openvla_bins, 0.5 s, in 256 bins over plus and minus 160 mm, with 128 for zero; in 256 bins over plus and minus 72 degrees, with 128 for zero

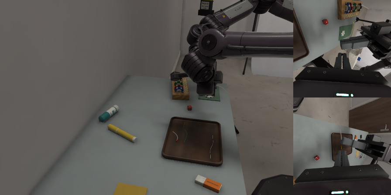R 191 -49 856, -1 91 -41, -6 -41 -91, 1. L 229 -44 837, 45 18 87, 10 -98 16, 4. Camera 462, 0 -90 -44

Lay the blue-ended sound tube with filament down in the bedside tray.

131 129 127 128 128 128 11 128 128 128 128 128 128 13
